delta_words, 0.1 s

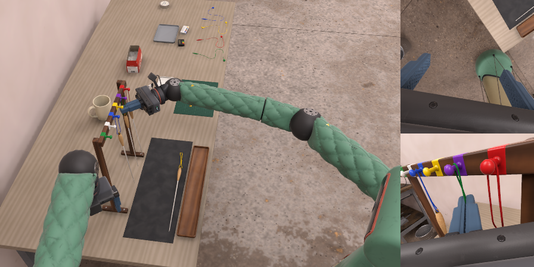R -277 1044 1061, -87 0 -50, -50 0 87, 0. L -276 959 570, 0 100 0, 87 0 50, 110. Camera 1398, 0 74 67, 100 0 0

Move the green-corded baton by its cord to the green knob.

R right 0 tipaway 0 close 1 L right 0 tipaway 0
